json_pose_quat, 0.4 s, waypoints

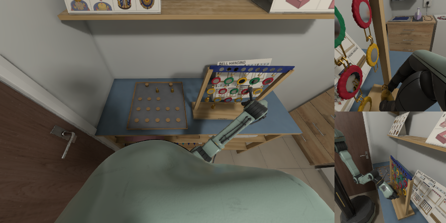R 338 -658 965, 60 -22 -77, -34 -94 0, 10, tips 20 35 148, 21 72 150, 8 54 76, -13 52 68. Base. Camera 96 -23 1550, 51 -18 -84, -33 -94 0
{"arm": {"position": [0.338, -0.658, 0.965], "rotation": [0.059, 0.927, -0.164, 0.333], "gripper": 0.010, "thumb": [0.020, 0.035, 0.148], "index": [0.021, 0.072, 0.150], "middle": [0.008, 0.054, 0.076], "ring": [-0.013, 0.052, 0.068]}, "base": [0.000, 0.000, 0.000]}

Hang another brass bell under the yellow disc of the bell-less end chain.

{"arm": {"position": [0.341, -0.703, 0.971], "rotation": [0.084, 0.910, -0.224, 0.338], "gripper": 0.000, "thumb": [0.021, 0.045, 0.146], "index": [0.023, 0.061, 0.147]}}
